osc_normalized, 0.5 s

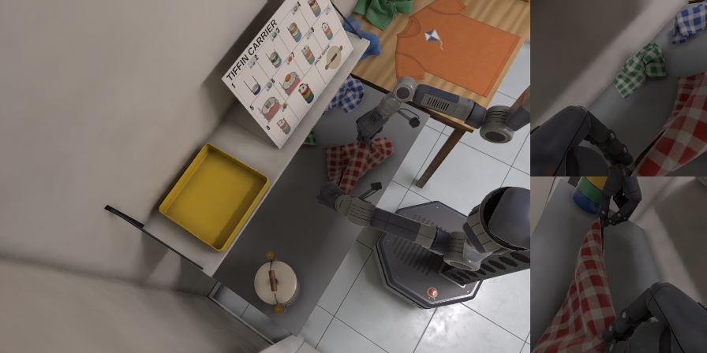R 475 -36 152, 3 5 -100, 42 91 6, 0, tips 15 39 126, 25 48 125, 7 52 126, -10 43 56, -22 42 51. L 469 220 156, 6 -2 -100, -96 26 -6, 0, tips 13 -42 124, 22 -49 125, 7 -51 125, -10 -43 56, -22 -42 51. Base. Camera 296 580 1484, 29 -21 -93, -82 -56 -13

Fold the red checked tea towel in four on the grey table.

[-0.163, 0.114, 0.438, 0.118, -0.065, -0.125, 1.00, 0.000, 0.000, 0.000, 0.000, 0.000, 0.000, 0.000, 0.000, 0.000, 0.000, 0.000, 0.000, 0.000, 0.000, 0.000, -0.137, 0.141, 0.439, -0.037, -0.138, 0.002, 1.00, 0.000, 0.000, 0.000, 0.000, 0.000, 0.000, 0.000, 0.000, 0.000, 0.000, 0.000, 0.000, 0.000, 0.000, 0.000, 0.000, 0.000, 0.000]
